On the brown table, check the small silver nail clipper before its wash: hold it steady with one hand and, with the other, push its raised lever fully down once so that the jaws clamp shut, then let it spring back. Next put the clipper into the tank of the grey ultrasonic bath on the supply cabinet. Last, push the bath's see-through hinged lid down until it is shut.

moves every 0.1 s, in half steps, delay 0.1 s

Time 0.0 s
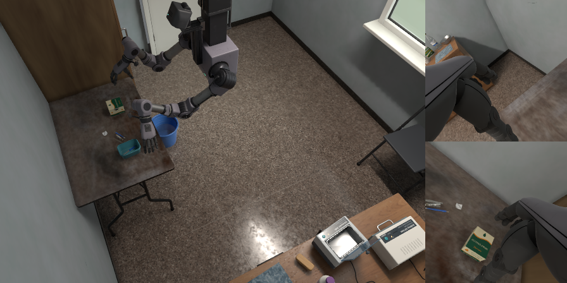C554 R359865633500600500411500455096t515488623i526605624m505606625r484606622l460602603e407879689 L408879520489599497472500596096t515512623i526395624m505394625r484394622l460398603e458879584

hold
Lm500502500
Lm500519499r501511501l500502501
Lm500544485r504542494l505524507
Lm500555462r505563467l511553495
Li500501500m500540457r503550447l512560467
Lm500517470r501521458l507537454
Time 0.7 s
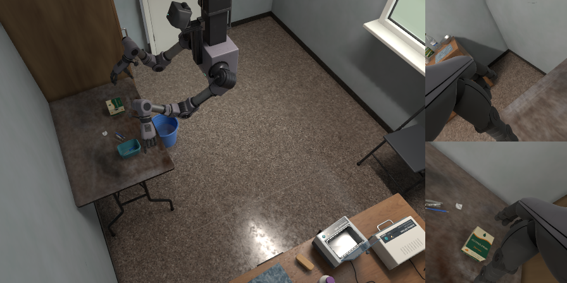C554 R359865633500600500411500455096t515488623i526605624m505606625r484606622l460602603e407879689 L408879520489599497472500596073t515512623i526395625m505453591r489458590l472453597e458879584

Lm500504487r500503480l501510466
Li500499500m500501494r500501493l499498485
Lm500500495r500500495l500499494
Rt507504501i500503499m500501500
Rt537527501i501509496m500509499r500504499
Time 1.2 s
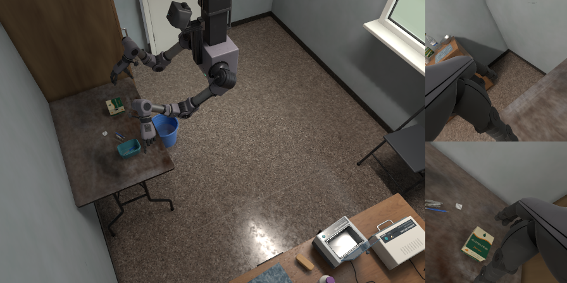C554 R359865633500600500411500455096t517489623i526606624m505606625r484606622l460602603e407879689 L408879520489599497472500596072t515512623i526395624m505456575r489460567l473462560e458879584

Rt557557487i503525486m500522495r499514495l499505497
Rt549581466i504532477m500538483r497528485l498510493
Rt509587453i503529476m500535479r497531480l496517486
Rt485560464i502515485l496516484
Rt481529483i500504496l498507493
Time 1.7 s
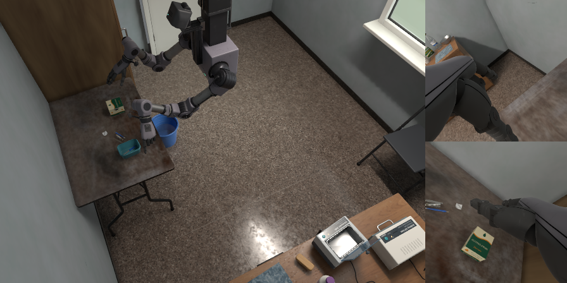C554 R359865633500600500411500455037t570593580i530640601m505650605r480641602l457618591e407879688 L408878520489599497472500596072t515512623i526395625m505456574r489460566l473462560e458879584

Rt490507497i500498502m500500499
Rt495493507i497475519m500478515r501489509l500501498
Rt491479512i494441528m500424517r505446520l505477513
Rt481465511i492420519m500400482r508408496l513437508
Rt469457501i494435504m500423454r507416456l516423476
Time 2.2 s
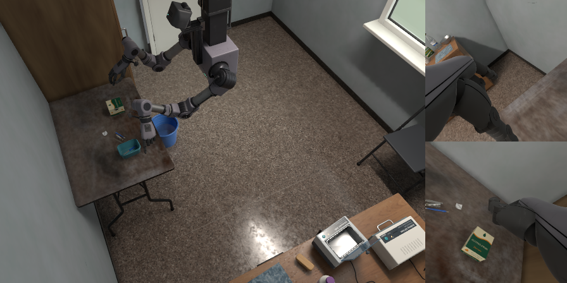C554 R359865633500600500411500455000t551581587i524584629m505575619r486584619l463590605e407879688 L408879520489599497472500596072t515512623i526395625m505456574r489460566l473462560e458879584

Rt472465495m500469456r503455450l510449458
Rt481478493i499487497l503482466
Rt492492496m500499495l500498488
Rt498498498r500500495l500500495
Rt499499499i500498499 B501503496
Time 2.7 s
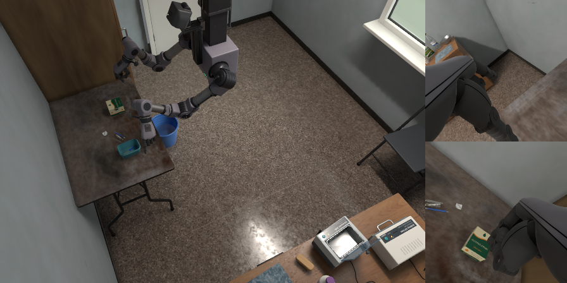C554 R359865633500600500411500455000t523546582i521549625m505543575r489539569l473538562e407879689 L408879520489599497472500596072t515512623i526395625m505456574r489460566l473462560e458879584

Rt499499499 B502512484
Rt498499499 B505523469
Ri500499500 B508534454
Ri500500501 B510542443
B512548433
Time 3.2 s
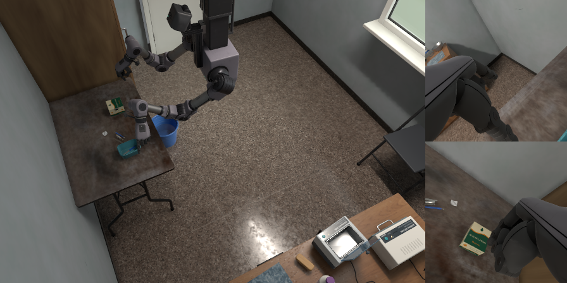C554 R362865639500600500406500467000t521545581i520547625m505543575r489540566l473538560e417879687 L396879520489599498484500599072t515512623i526395625m505456574r489460566l473462560e454879577

B514551429
B514551429
B513549433
B511545438
B509536450
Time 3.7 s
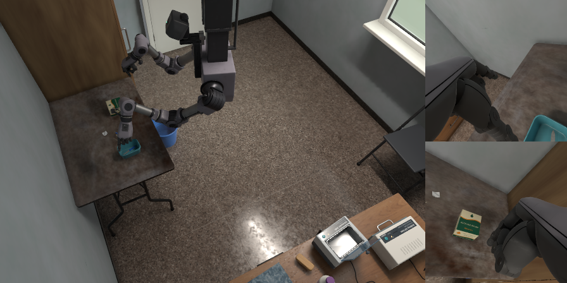C554 R370865647500600500400500492000t521544580i520546624m505543575r489540566l473538560e435879680 L372878524489599501510500599072t515512623i526395625m505456574r489460566l473462560e443879564

B507527463
B504516477
hold
hold
hold
